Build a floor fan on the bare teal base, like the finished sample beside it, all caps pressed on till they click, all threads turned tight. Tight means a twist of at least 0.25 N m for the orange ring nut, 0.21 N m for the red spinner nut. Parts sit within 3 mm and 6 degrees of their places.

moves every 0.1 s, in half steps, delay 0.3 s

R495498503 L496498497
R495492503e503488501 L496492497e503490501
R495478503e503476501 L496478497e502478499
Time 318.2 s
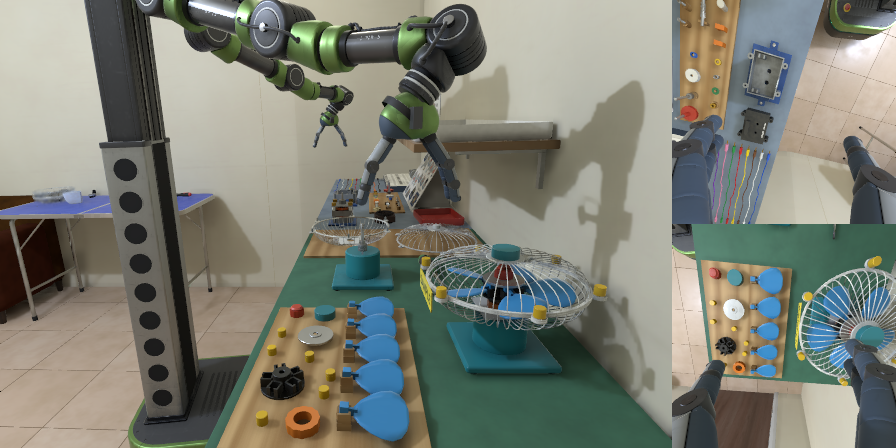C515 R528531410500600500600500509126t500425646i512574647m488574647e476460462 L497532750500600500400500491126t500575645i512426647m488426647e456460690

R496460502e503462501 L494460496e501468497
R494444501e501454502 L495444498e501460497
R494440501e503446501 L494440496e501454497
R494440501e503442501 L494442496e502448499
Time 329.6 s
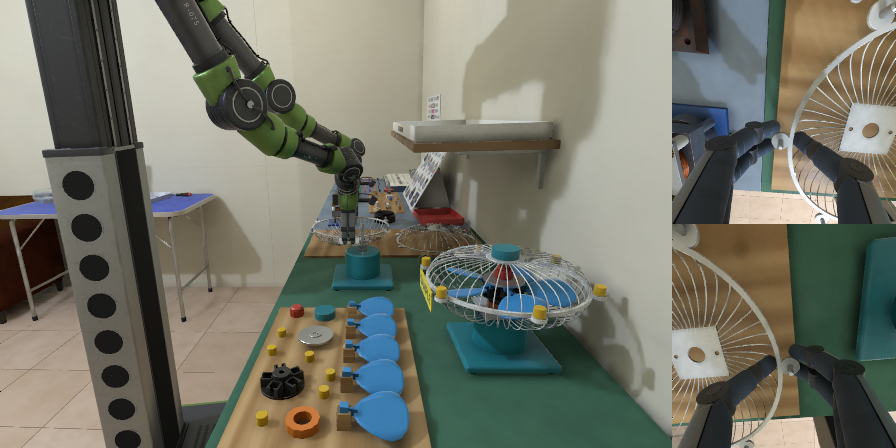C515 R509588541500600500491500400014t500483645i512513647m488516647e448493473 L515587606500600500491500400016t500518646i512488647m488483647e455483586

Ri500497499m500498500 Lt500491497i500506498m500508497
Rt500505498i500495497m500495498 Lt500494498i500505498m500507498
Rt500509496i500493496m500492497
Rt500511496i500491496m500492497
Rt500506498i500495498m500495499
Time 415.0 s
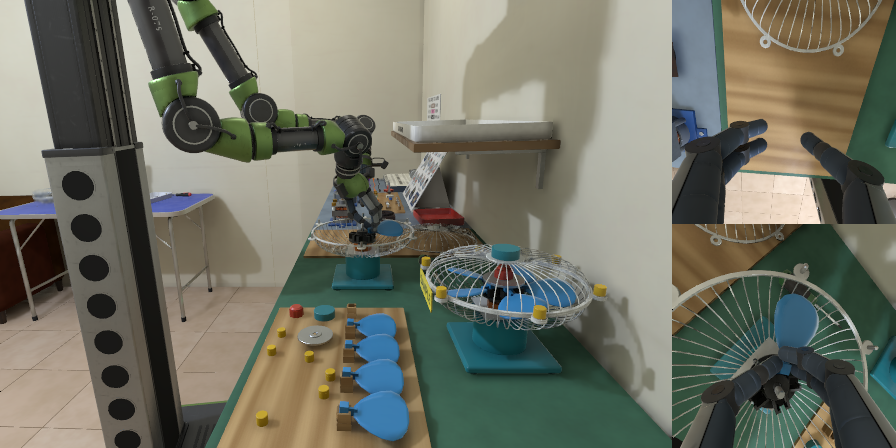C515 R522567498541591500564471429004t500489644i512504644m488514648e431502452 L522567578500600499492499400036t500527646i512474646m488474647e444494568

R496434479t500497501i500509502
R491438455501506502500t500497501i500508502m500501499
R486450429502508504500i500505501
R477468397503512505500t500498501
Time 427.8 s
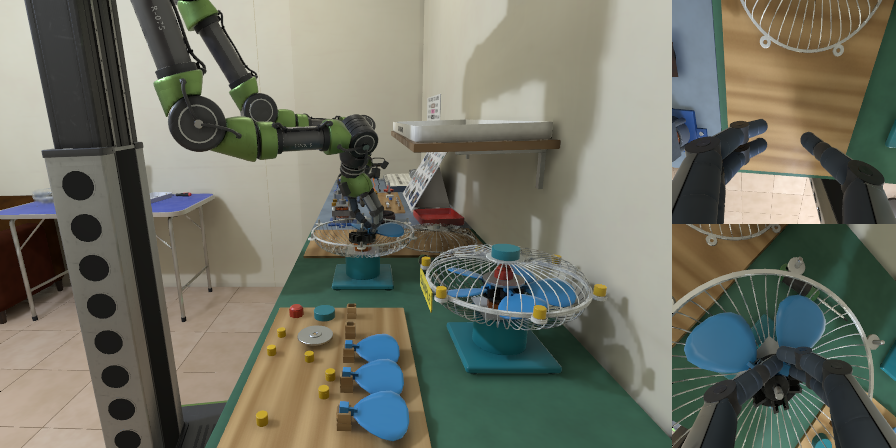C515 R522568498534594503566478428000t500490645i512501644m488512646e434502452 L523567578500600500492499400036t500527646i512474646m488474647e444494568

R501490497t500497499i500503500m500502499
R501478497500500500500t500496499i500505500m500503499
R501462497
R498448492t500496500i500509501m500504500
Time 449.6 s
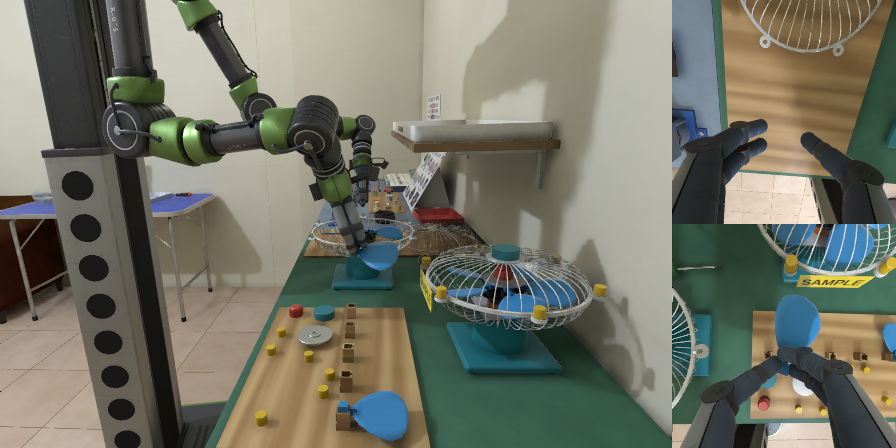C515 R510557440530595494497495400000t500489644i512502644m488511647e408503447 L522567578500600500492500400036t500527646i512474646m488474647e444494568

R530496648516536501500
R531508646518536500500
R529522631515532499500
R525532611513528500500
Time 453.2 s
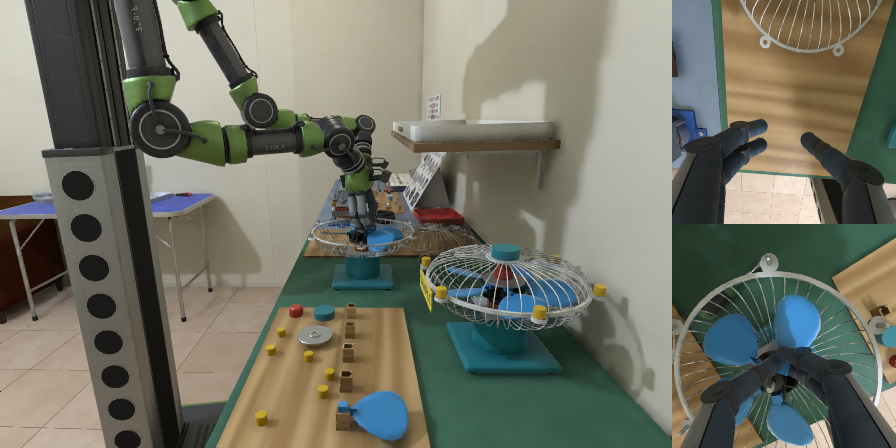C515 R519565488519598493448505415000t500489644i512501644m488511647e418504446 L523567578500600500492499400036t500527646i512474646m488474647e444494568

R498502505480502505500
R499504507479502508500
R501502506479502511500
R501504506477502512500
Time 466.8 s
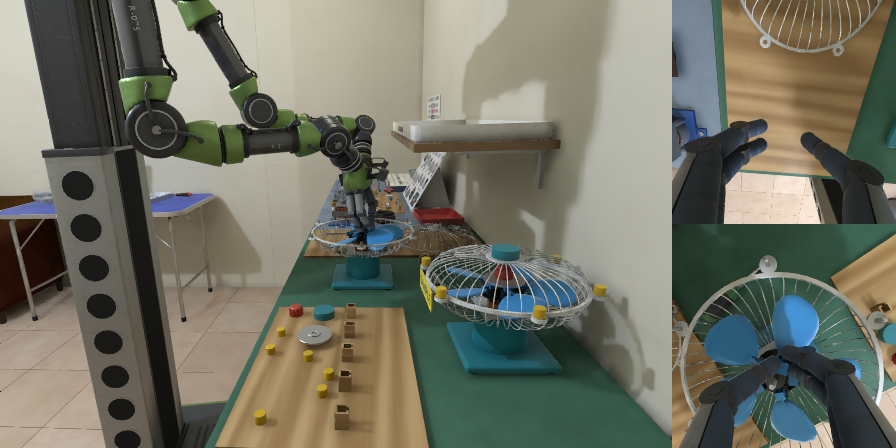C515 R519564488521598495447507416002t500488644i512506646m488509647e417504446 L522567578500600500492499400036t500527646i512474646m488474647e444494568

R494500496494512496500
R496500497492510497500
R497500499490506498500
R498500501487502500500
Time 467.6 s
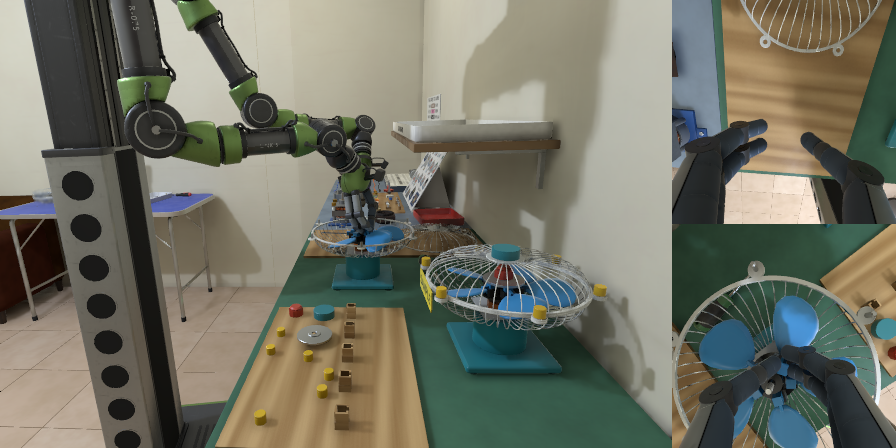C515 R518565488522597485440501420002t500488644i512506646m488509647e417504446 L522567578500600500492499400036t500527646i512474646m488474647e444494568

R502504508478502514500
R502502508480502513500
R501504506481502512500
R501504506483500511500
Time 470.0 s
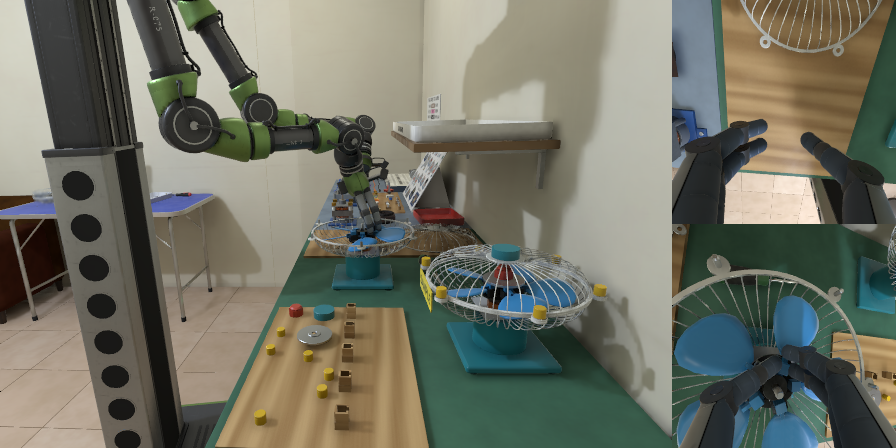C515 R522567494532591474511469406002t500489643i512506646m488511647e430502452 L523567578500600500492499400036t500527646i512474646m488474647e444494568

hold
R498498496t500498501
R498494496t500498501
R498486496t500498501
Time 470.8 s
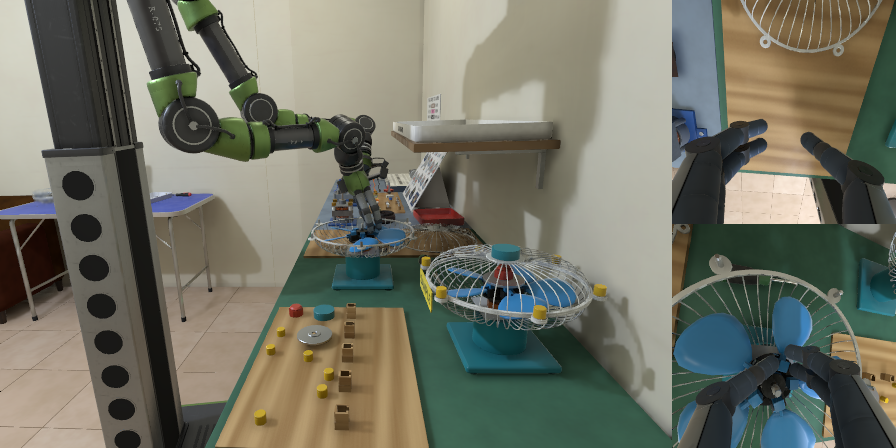C515 R522565493532591474512469406009t500485644i512509646m488513647e429502452 L522567578500600499492499400036t500527646i512474646m488474647e444494568

R480434452512518501500t500473501i500528500m500526500
R468444424519528502500t500478500i500523500m500522500
R452466392522540504500t500488500
R441486371525546505500
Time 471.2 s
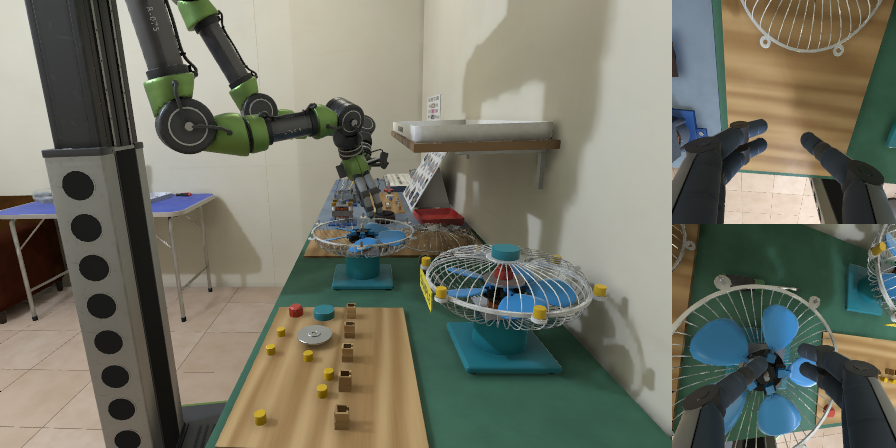C515 R521554490531592476507472404050t500465646i512532647m488532647e426503450 L523567578500600499492499400036t500527646i512474646m488474647e444494568

R435508358526550507500
R433524359524550508500
R434542361522550509500
R435554367521550510500
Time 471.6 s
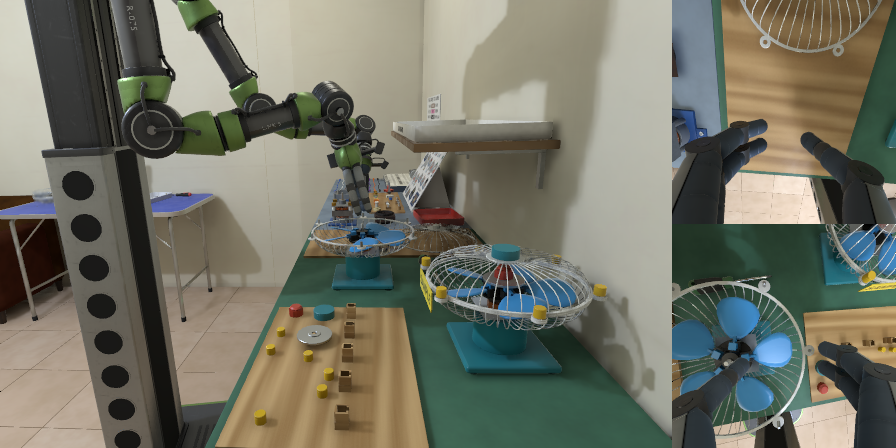C515 R512550470522596483483487402075t500453646i512546647m488545647e412504444 L522567578500600499492499400036t500527646i512474646m488474647e444494568

R437568371519548511500
R438578377515546512500
R438590383513544513500
R443600392511542512500
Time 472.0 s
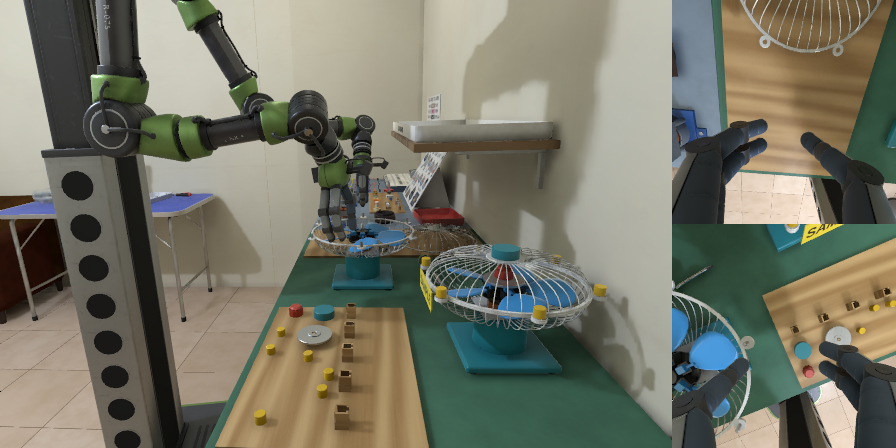C515 R501559446513599492455499411076t500453646i512546647m488546647e400502447 L522567578500600499492499400036t500527646i512474646m488474647e444494568

R451604408508538512500
R460598426507530510500
R472582449504520507500
R484562468500512504500
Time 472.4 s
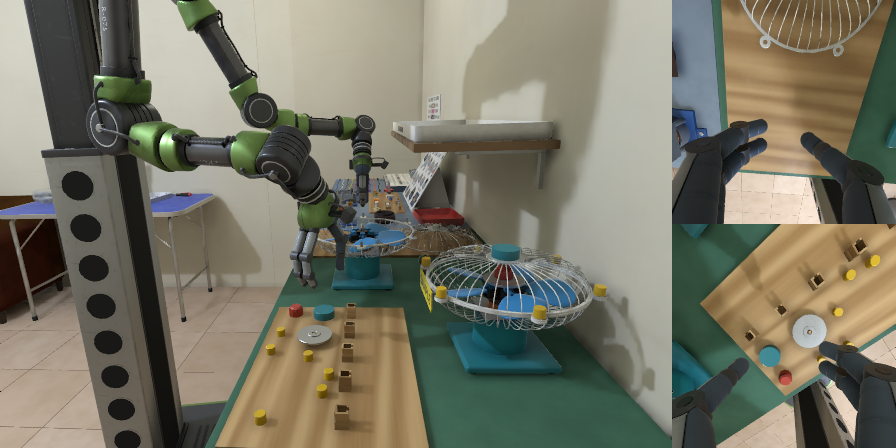C515 R491575427504600498433501425076t500453646i512546647m488546647e401502452 L522567578500600500492499400036t500527646i512474646m488474647e444494568

R490536485499506503500
hold
hold
hold
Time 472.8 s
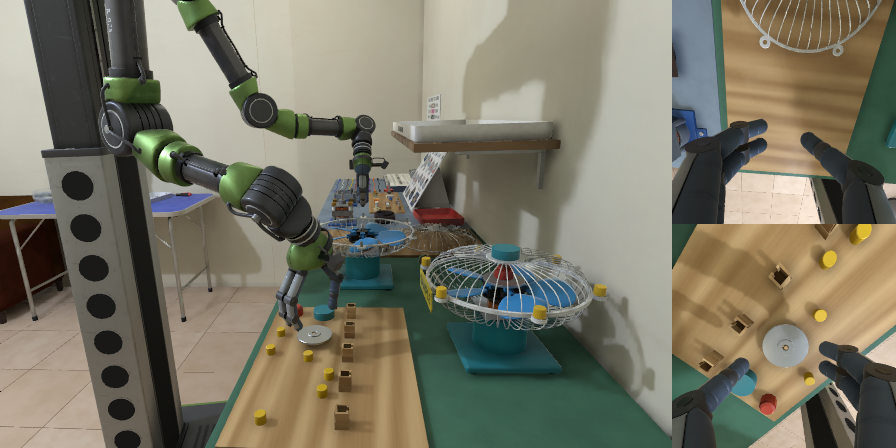C515 R487588420500600500426500432076t500453646i512546647m488546647e405503452 L523567578500600500492500400036t500527646i512474646m488474647e444494568

R499518503
R500536504
R500546504
R499540503
R498526501
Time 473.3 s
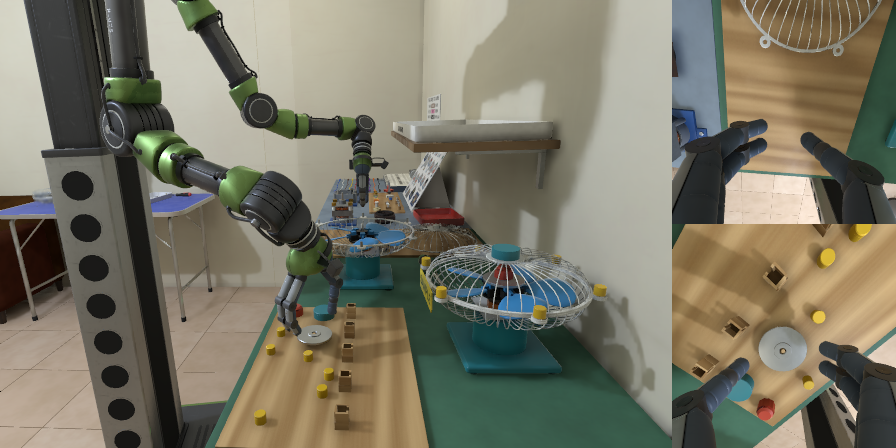C515 R487590420500600500426500433076t500453646i512546647m488546647e406503451 L522567578500600500492500400036t500527646i512474646m488474647e444494568

hold
hold
Rt500504500i500496500m500496500
Rt500505500i500495500m500495500
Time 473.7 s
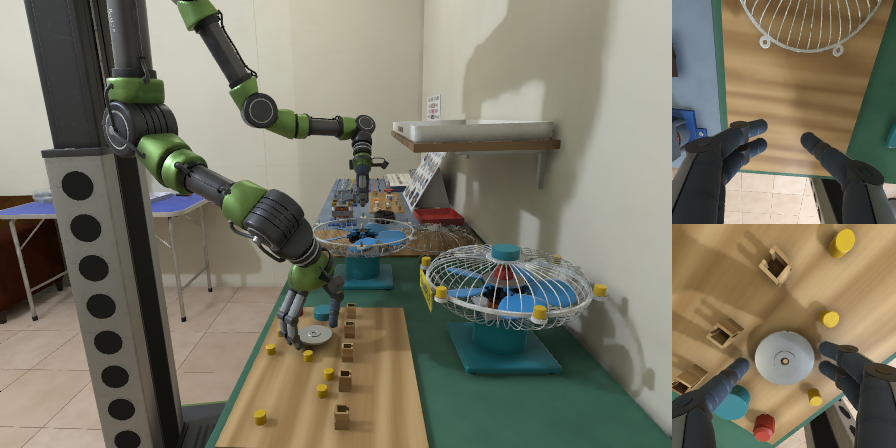C515 R487596420500600500426500432076t500453646i512546647m488546647e408503450 L523567578500600500492500400036t500527646i512474646m488474647e444494568

Rt500505500i500495500m500495500
Rt500505500i500495500m500495500
Rt500505500i500495500m500495500
Rt500505500i500495500m500495500
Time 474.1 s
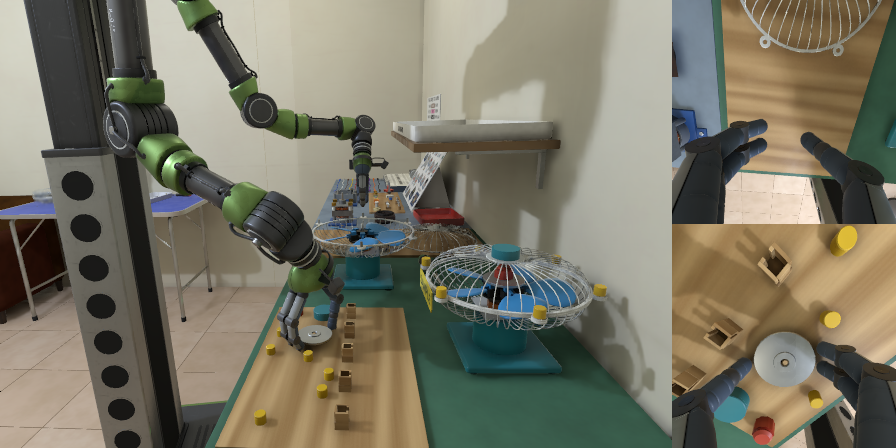C515 R487596421500600500426500432065t500458646i512541647m488540647e408503450 L522567578500600500492500400036t500527646i512474646m488474647e444494568

Rt500501500i500499500m500495500
Rt500501500i500499500m500499500
Rt500505500i500496500m500497500
Rt500508499i500494500m500496500
Rm500495499
Ri500494499m500494499
Rt500507499
hold
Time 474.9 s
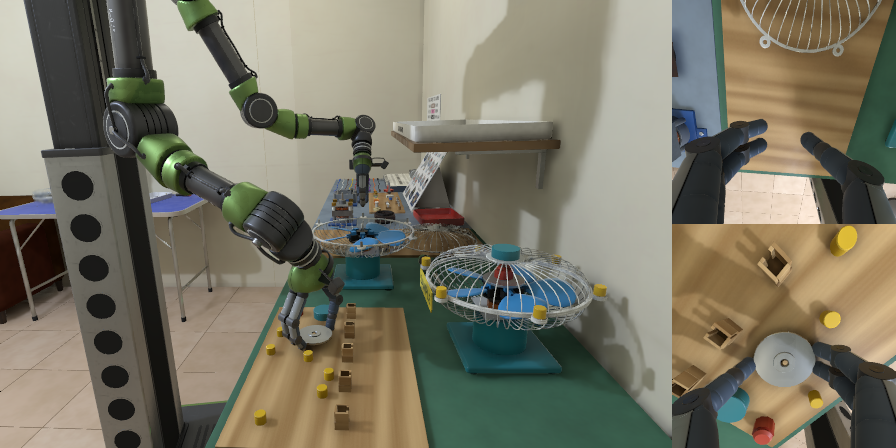C515 R487596421500600500426500432060t500461646i512538647m488538647e408503450 L522567578500600500492500400036t500527646i512474646m488474647e444494568

hold
R497478499
R499456503500498500500
R502428517500492500500
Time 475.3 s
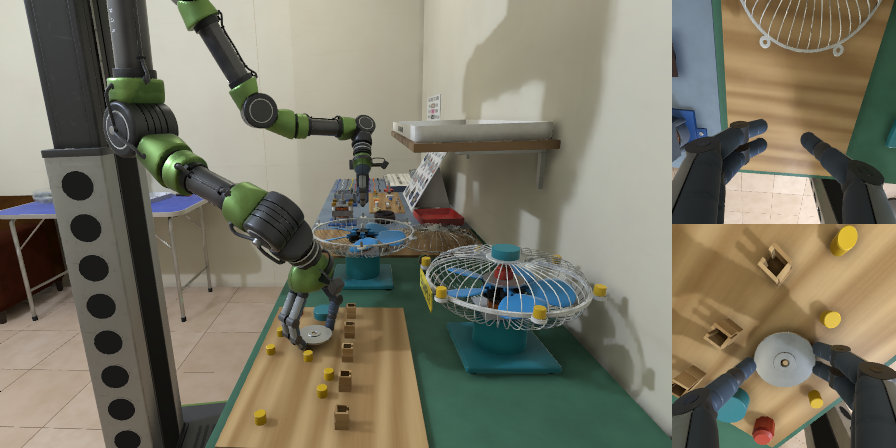C515 R487596421500600500426500432059t500462645i512538647m488537647e408503450 L522567578500600500492500400036t500527646i512474646m488474647e444494568

R509410536500484500500
R514394563502474499500
R520386584502466499500
R525388602502458499500
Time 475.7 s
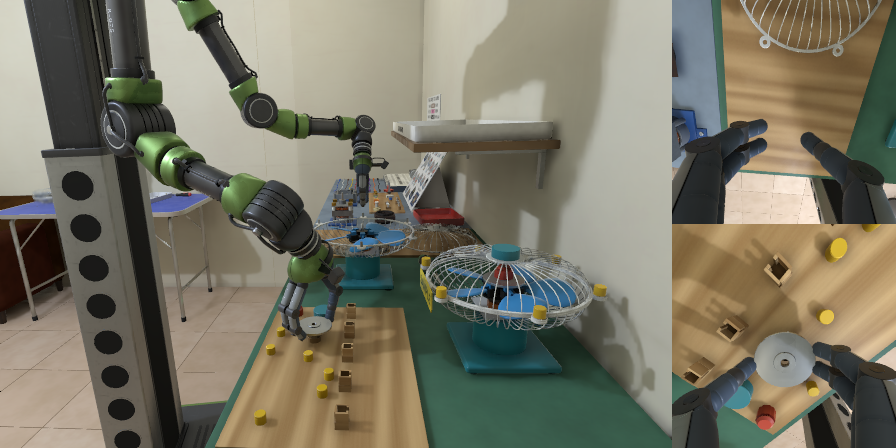C515 R488588422500600500428500430059t500462645i512538647m488537647e404503452 L523567578500600500492500400036t500527646i512474646m488474647e444494568

R528394612502454499500
R531406623502450499500
R533418631503448501500
R537436638503446501500
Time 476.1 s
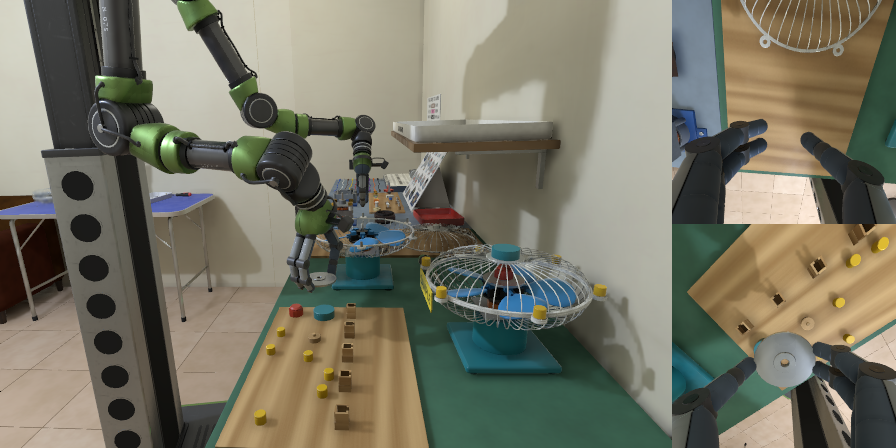C515 R491569437501600500444500417059t500462645i512538647m488537647e400502450 L522567578500600500492500400036t500527646i512474646m488474647e444494568

R539452644502446499500
R540472650502444499500
R540490650500444500500
R537514638501450502500
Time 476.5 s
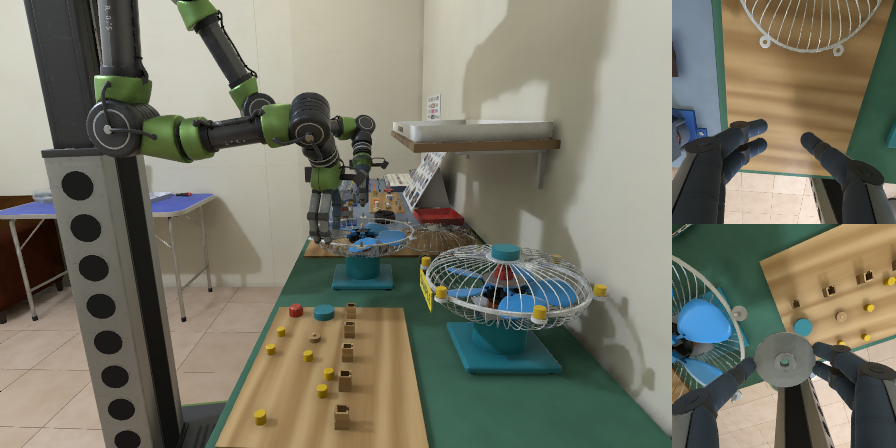C515 R497555460500600500472500404059t500462645i512538647m488537647e407503445 L522567578500600500492500400036t500527646i512474646m488474647e444494568

R533530618501458502500
R523540585503470501500
R513540552502480499500
R506528524
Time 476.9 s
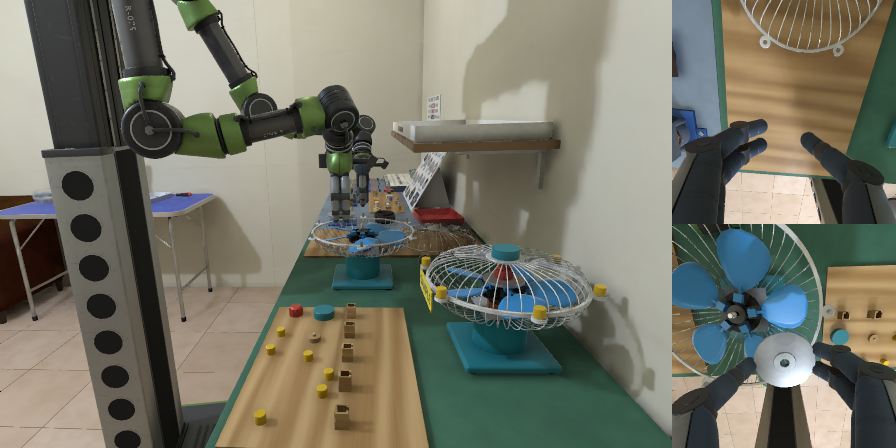C515 R504555485500600499504499400059t500462645i512538647m488537647e422503447 L523567578500600500492500400036t500527646i512474646m488474647e444494568

hold
hold
hold
R514500502
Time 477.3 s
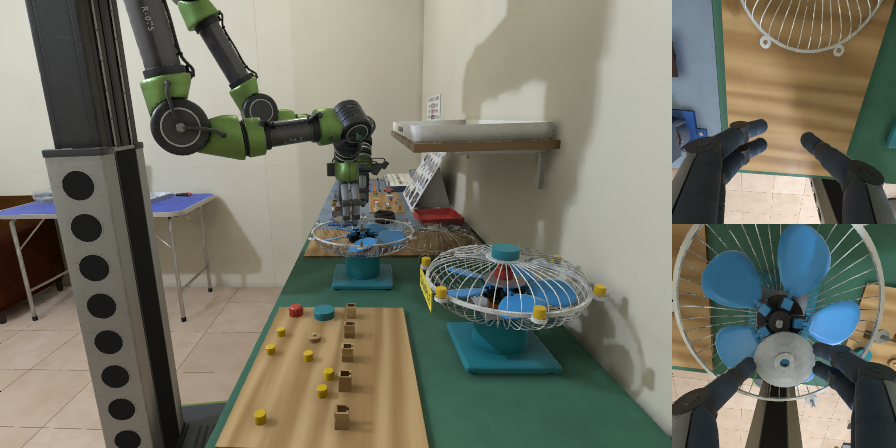C515 R507561494500600499516499401059t500462645i512538647m488537647e427503449 L523567578500600500492499400036t500527646i512474646m488474647e444494568

R531500504
R543500505
R543500505
R531502504
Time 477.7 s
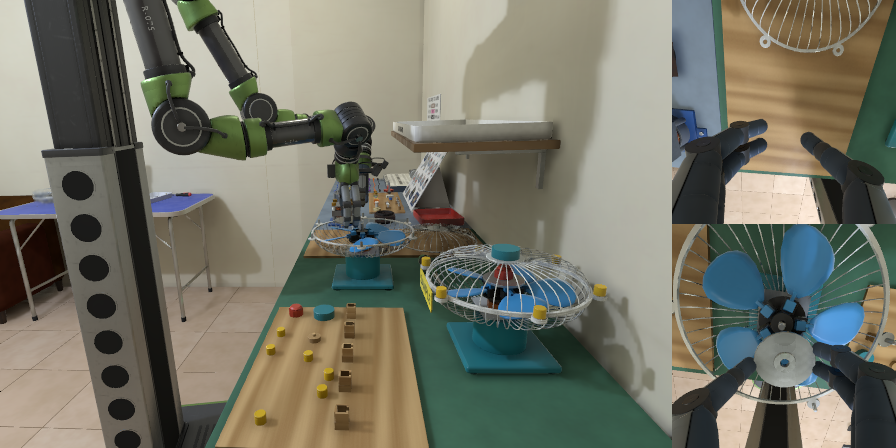C515 R508561494500600500516500401059t500462645i512538647m488537647e429503450 L522567578500600500492500400036t500527646i512474646m488474647e444494568

R515506503
R504508500
R499510498
R497512499
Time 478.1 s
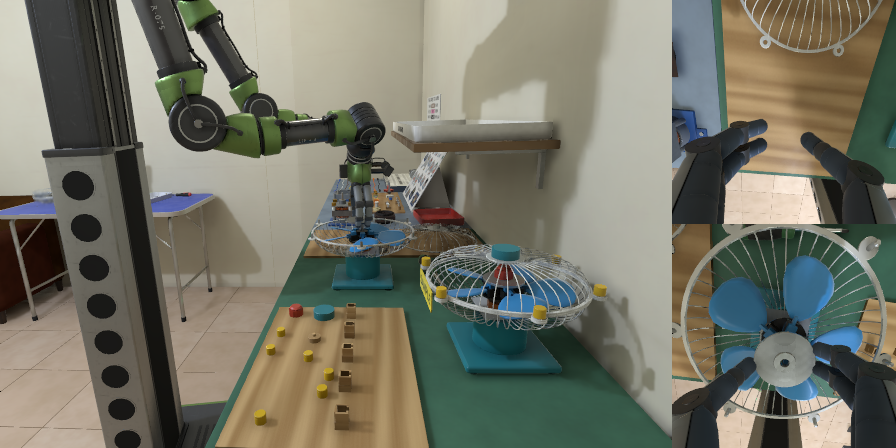C515 R515562495500600500516500401059t500462645i512538647m488537647e436501452 L523567578500600500492499400036t500527646i512474646m488474647e444494568

R497514499
hold
hold
hold
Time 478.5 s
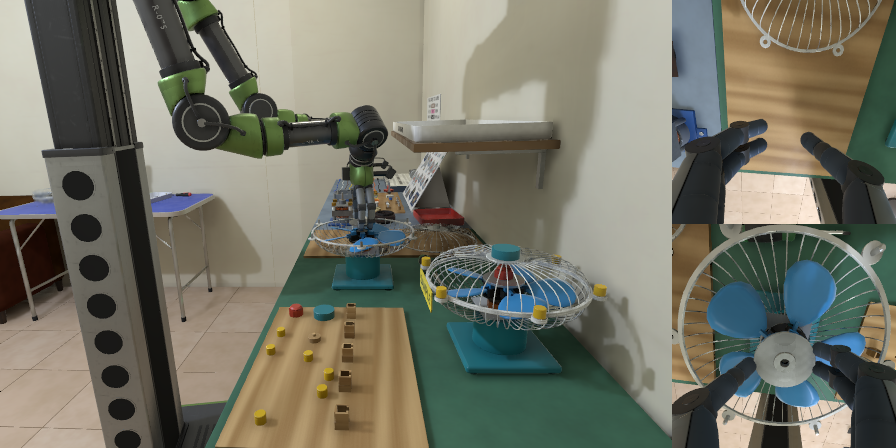C515 R515564496500600500516500401059t500462645i512538647m488537647e436501452 L522567578500600500492499400036t500527646i512474646m488474647e444494568

R497500499
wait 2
R497508499
R499514498498500501500
R499518498
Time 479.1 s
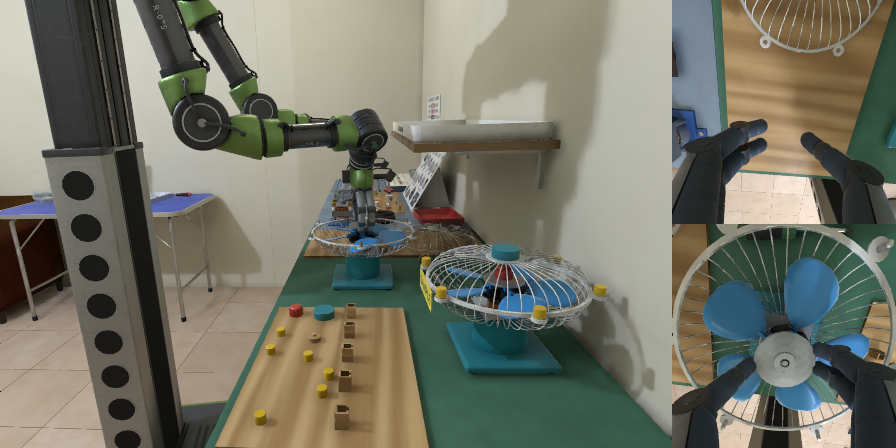C515 R515565496500600500516500401059t500462645i512538647m488537647e436501452 L522567578500600500492499400036t500527646i512474646m488474647e444494568

R500514500500502500500
R497508499500506500500
R497504499500508500500
hold
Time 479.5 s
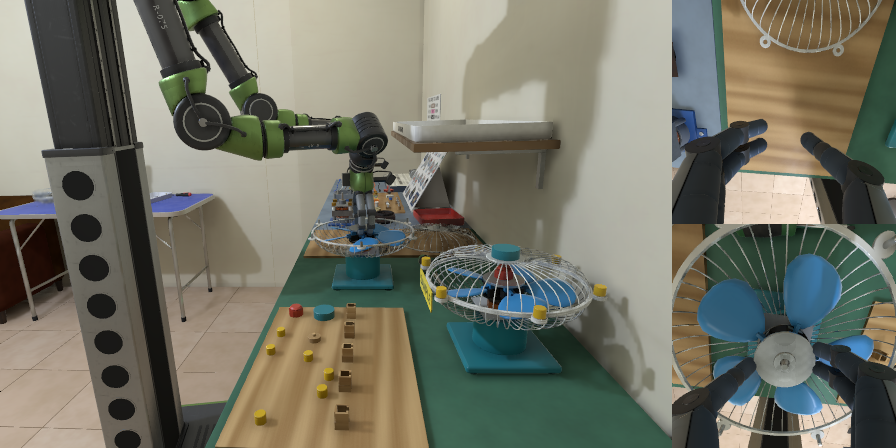C515 R515567495499600499516499401059t500462645i512538647m488537647e436501452 L522567578500600500492499400036t500527646i512474646m488474647e444494568

hold
hold
R497502499500504500500
R497502499500508500500
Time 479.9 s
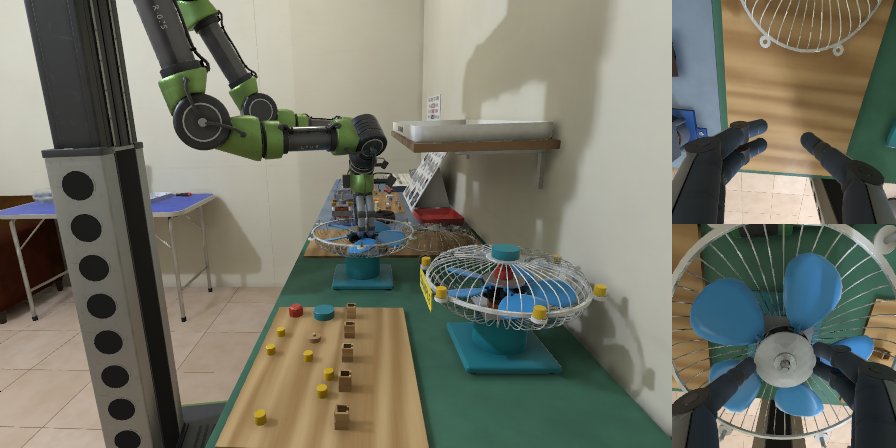C515 R516568496500600499512499401059t500462645i512539647m488538646e436501452 L522567578500600500492499400036t500527646i512474646m488474647e444494568

hold
hold
hold
R497498499
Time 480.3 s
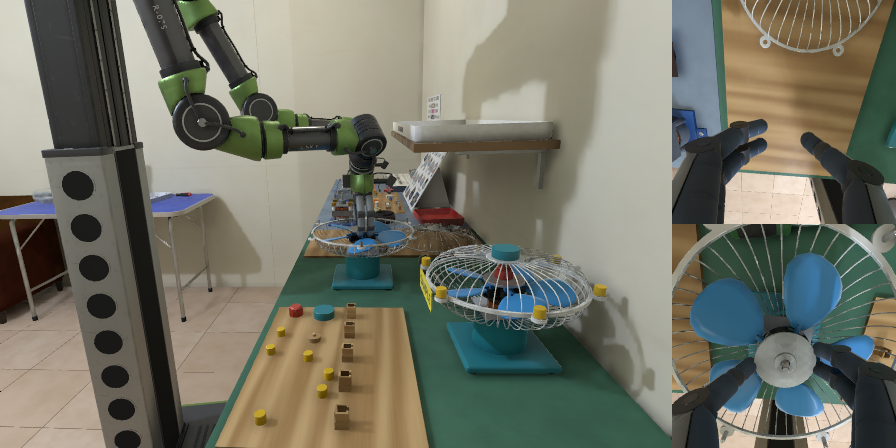C515 R516568496500600499509499400059t500462645i512539647m488538646e436501452 L522567578500600500492499400036t500527646i512474646m488474647e444494568

hold
hold
hold
R497502499t500505500m500494500 L497496499
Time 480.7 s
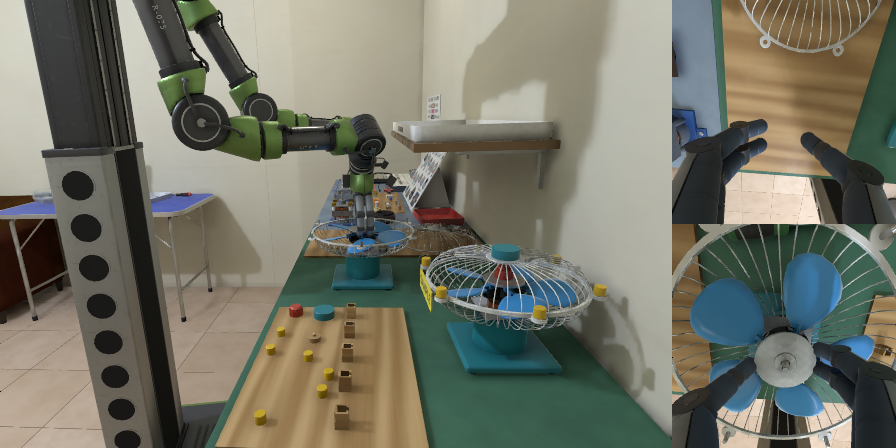C515 R516567496500600499509499400059t500462645i512539647m488538646e435501452 L522567578500600500492499400036t500527646i512474646m488474647e444494568

R496502497t500502500i500498500m500498500
R496504497t500499500i500501500m500501500 L497494499
R496500497t500498500i500502500m500502500
R497484499t500497500i500503500m500504500 L499494498
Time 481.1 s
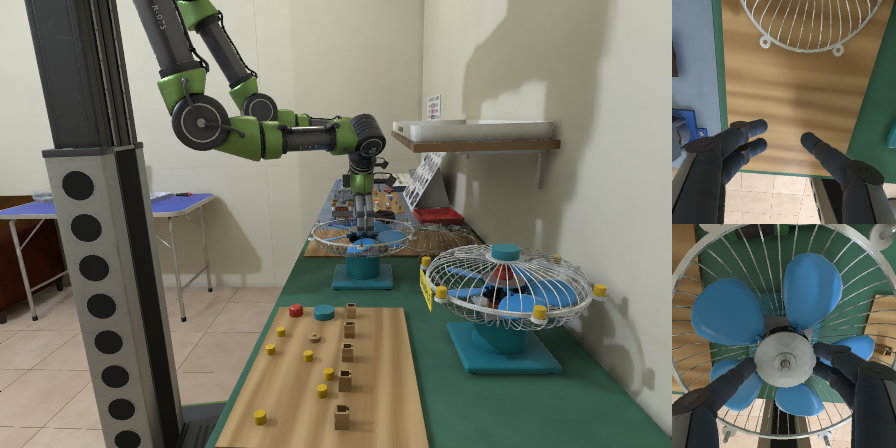C515 R515567496500600499509499400060t500462645i512539647m488538646e435501452 L522567578500600500492500400036t500527646i512474646m488474647e443494568

R499462498t500502500i500499500m500499500 L499494498
R500446496502492495500t500506500i500495500m500495500 L497492499
R499440494503482492500t500509499i500493500m500493500 L497492499
R498444487503464483500t500505500i500494500m500494500
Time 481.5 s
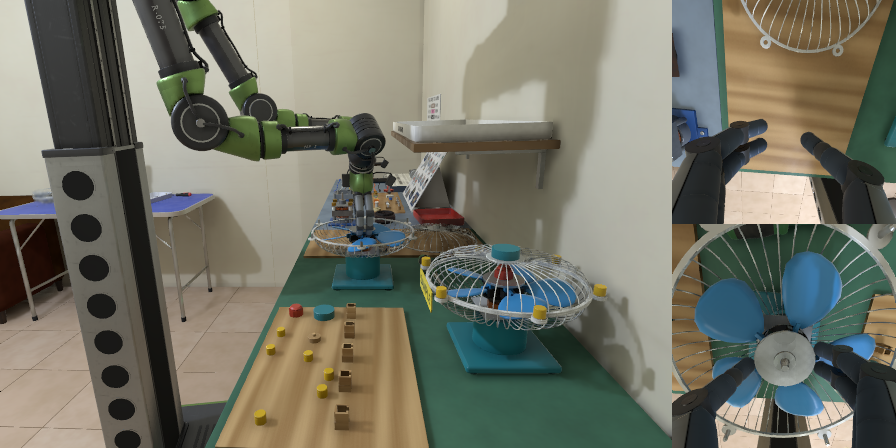C515 R515565496500600499508499400064t500459645i512541647m488540646e435501452 L523566578500600500492500400036t500527646i512474646m488474647e443494568

R501450479503448476500t500505500i500495500m500495500 L497492499
R502460470502434470500t500504500i500495500m500495500 L497492499
R503470462498424465500i500495500m500495500 L499490498
R503480458493420463500t500501500i500499500m500499500 L499492498
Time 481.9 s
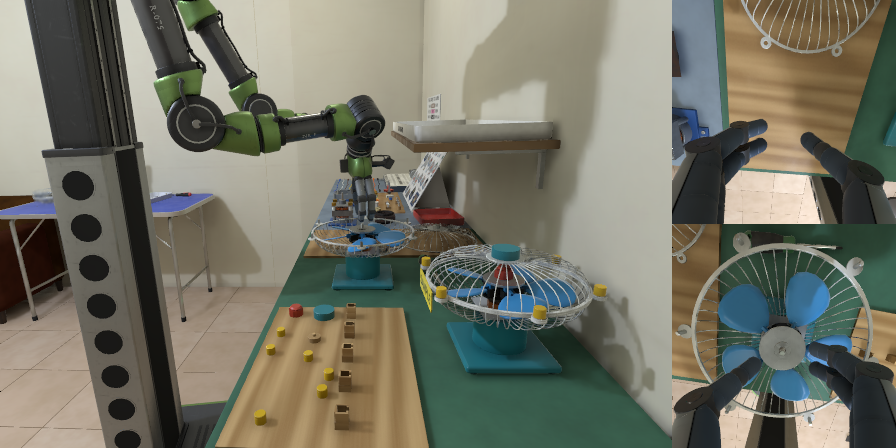C515 R516556494509600501526499404049t500467645i512534647m488533646e433502450 L522565578500600499492499400036t500527646i512474646m488474647e443495568

R504490455488418463500t500504500i500497500m500497500 L499490498
R505496453484420463500t500501500m500498500 L497490499
R504500451481420463500t500502500i500497500m500497500 L497490499
R505502448477420463500t500499500i500499500m500499500 L497492499
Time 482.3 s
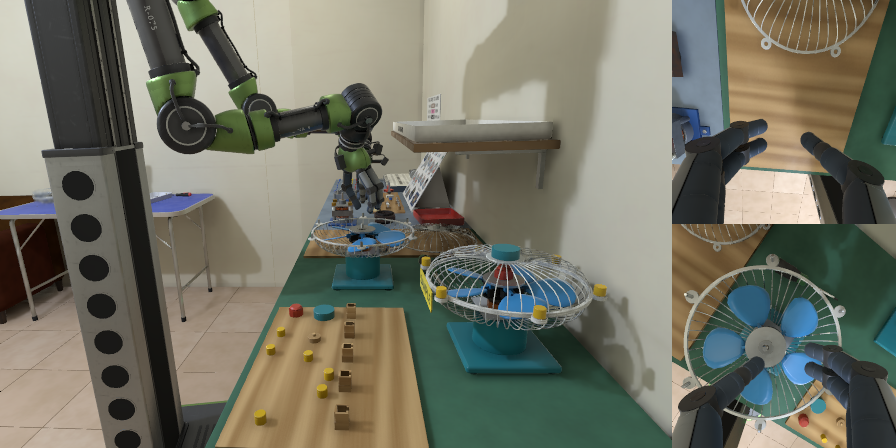C515 R517551487528596507566486426042t500471645i512530647m488530646e430503449 L523564578500600500492500400036t500527646i512474646m488474647e443495568

R502504447471420465500 L497492499
R504504446467422470500 L497492499
R504502446464422473500 L499490498
R503502445462422479500
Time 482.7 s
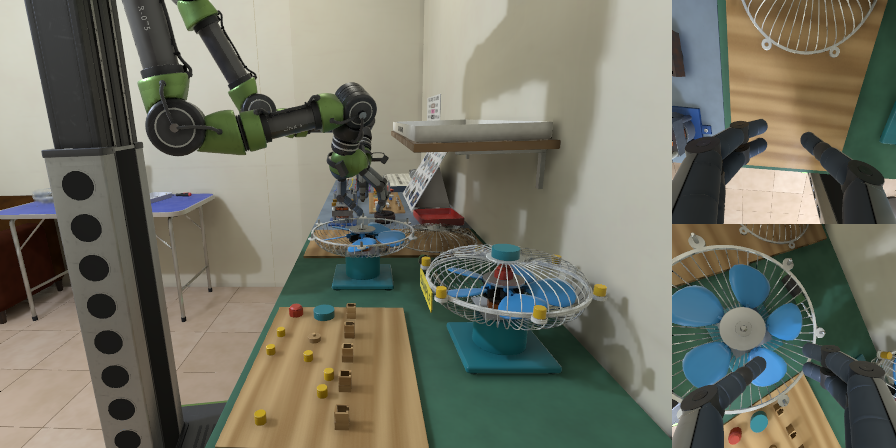C515 R519552478544589513587462467039t500471645i512528647m488527646e425503447 L522563578500600500492500400036t500527646i512474646m488474647e443495568

R501502444459420485500 L499492498
R499504445459420494500 L498492501
R497508445458420501500
R497512445461422511500 L497494499
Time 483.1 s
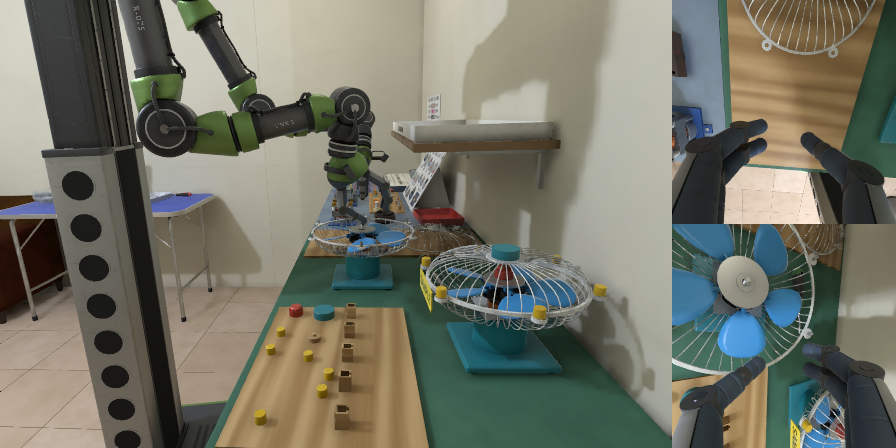C515 R520552469549585517583448519040t500471645i512528647m488527646e422503446 L523562578500600500492500400036t500527646i512474646m488474647e443495568

R495514446463422521500 L497494499
R493516450468424530500 L499494498
R490516454472428537500 L499494498
R489512461478434540500
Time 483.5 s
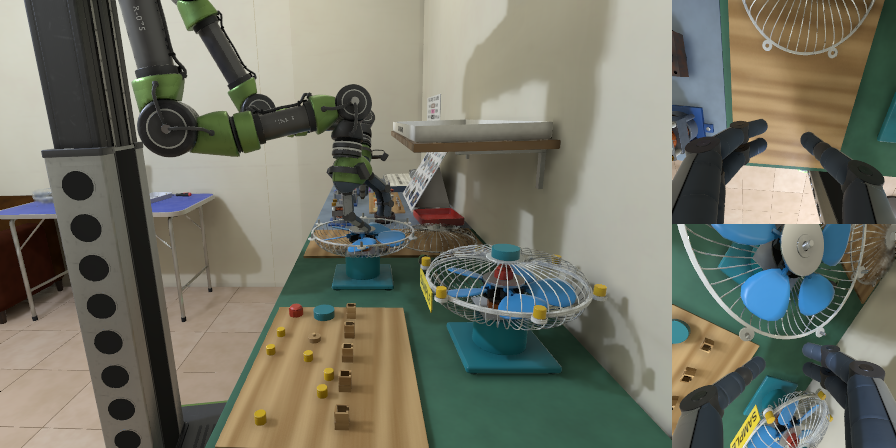C515 R520554459537591517564462567040t500471645i512528647m488527646e425503447 L522561578500600500492500400036t500527646i512474646m488474647e443495568

R490508467483444542500 L497496499
R490504476489458535500 L497496499
R492502484493470526500
R493500490497484515500
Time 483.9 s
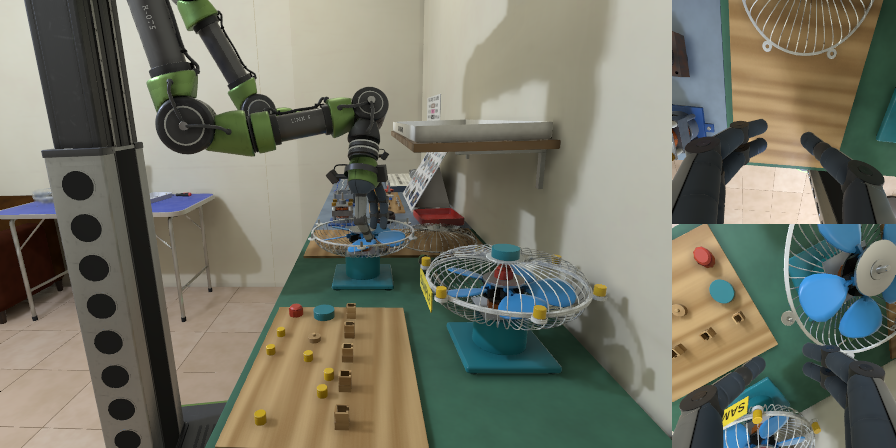C515 R518557452509599513537485592040t500471645i512528647m488527646e434502448 L523560578500600500492500400036t500527646i512474646m488474647e442495568

hold
hold
hold
B500500499
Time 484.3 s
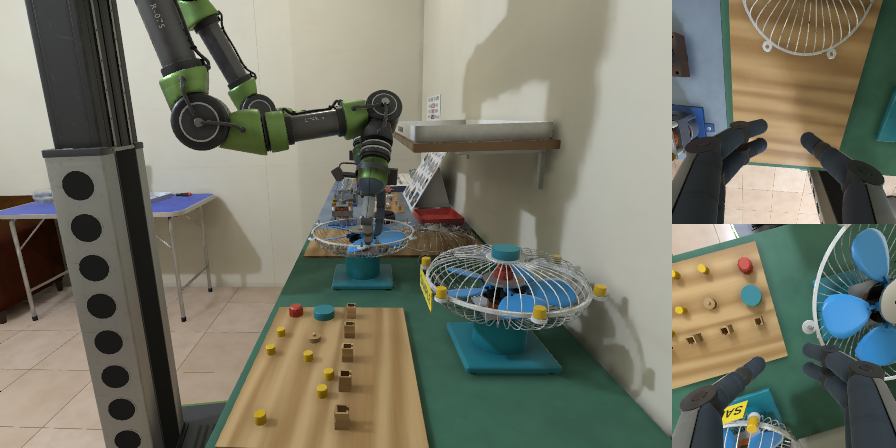C515 R517558449495599510526492596040t500471645i512528647m488527646e438501448 L523560578500600500492500400036t500527646i512474646m488474647e442495568

L498498501 B496504491
B490511476
B484519458
B480525445
B476530437
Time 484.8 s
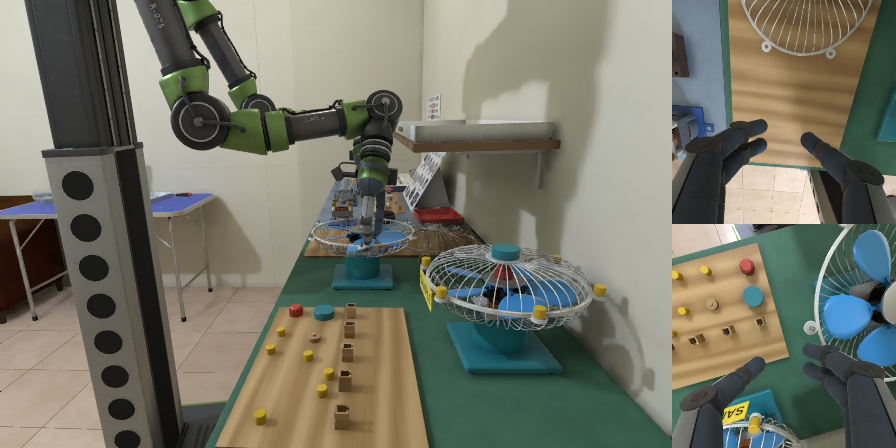C515 R515558448495599510528492596040t500471645i512528647m488527646e434501449 L523560576499600500490500400036t500527646i512474646m488474647e443495568

R496496505 B475531434
B476530435
B479526442
B483521454
